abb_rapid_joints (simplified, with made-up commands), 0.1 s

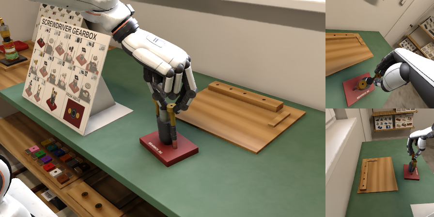R joints -6 -11 124 -60 68 69, 508 -72 152, 1 0 -100, 47 -88 0, 15, tips 22 49 176, 34 84 179, 8 86 178, -14 61 80, -31 59 72. Torso joints 391. Base. Camera -20 -633 566, 58 65 -49, 71 -70 -8
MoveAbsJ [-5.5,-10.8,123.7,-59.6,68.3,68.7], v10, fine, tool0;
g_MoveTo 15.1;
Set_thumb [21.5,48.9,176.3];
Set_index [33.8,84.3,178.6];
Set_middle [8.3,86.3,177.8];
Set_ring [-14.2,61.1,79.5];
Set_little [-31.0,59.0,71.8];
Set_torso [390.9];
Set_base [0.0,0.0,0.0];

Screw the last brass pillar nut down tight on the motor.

MoveAbsJ [-8.1,-0.9,113.6,-65.0,90.1,81.2], v500, fine, tool0;
g_MoveTo 0.6;
Set_thumb [22.6,58.9,173.6];
Set_index [32.1,77.7,176.2];
Set_middle [8.1,81.3,175.8];
Set_ring [-14.4,61.5,79.2];
Set_little [-30.3,59.0,71.8];
Set_base [-0.1,0.1,0.0];
